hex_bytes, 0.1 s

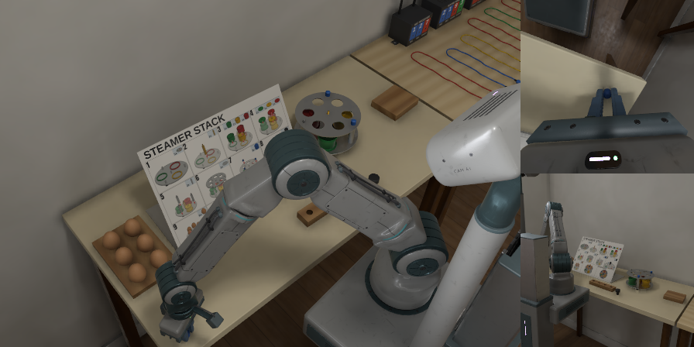R -166 1170 556, -1 100 1, -41 0 -91, 14. Base. Camera 1187, 0 75 66, 100 0 0

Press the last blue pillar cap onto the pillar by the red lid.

7FF8017CE800800800FFF800800800
